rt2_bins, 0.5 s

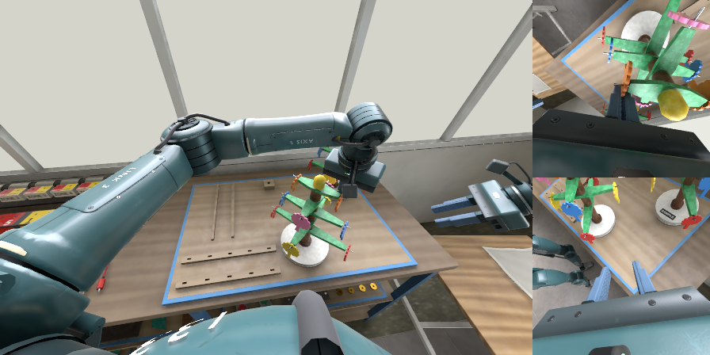R 496 -368 243, 15 63 -76, 97 -25 -1, 40. L 476 -112 291, 24 -12 -96, 43 90 0, 4. Base. Camera 113 18 618, 75 16 -64, 21 -98 0

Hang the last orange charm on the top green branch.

0 128 128 128 128 128 128 163 128 128 130 128 128 128 217 128 128 128
